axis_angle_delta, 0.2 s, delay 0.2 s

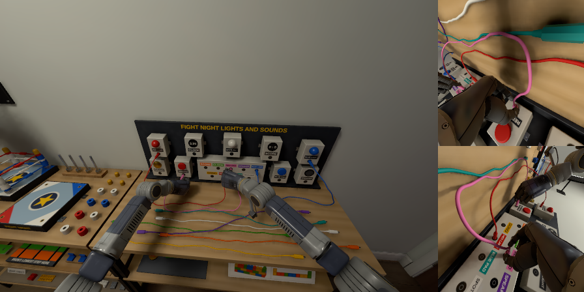R 676 -4 107, 94 -3 -35, 0 100 -9, 8, tips 15 30 124, 15 63 126, 6 43 74, -10 40 66, -22 39 59. L 676 245 50, 94 19 -29, 1 82 58, 8, tips 15 -31 124, 15 -63 126, 6 -44 72, -10 -40 65, -21 -40 59. Base. Camera 122 8 626, 84 7 -54, 8 -100 0

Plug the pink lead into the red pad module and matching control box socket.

right position: 0.1 0.0 0.0; rotation: -0.08 -0.97 0.23 0.3; gripper: 0.8; thumb: 0.0 0.0 0.0; index: 0.0 0.0 -0.1; middle: 0.0 -0.1 0.0; ring: 0.0 0.0 -0.1; little: 0.0 0.0 -0.1
left position: 0.1 0.0 -0.1; rotation: 0.03 -1.00 0.00 0.4; gripper: 0.8; thumb: 0.0 0.0 0.0; index: 0.0 0.0 0.0; middle: 0.0 0.0 0.2; ring: 0.0 0.0 0.0; little: 0.0 0.1 0.1
base: 0.0 0.0 0.0
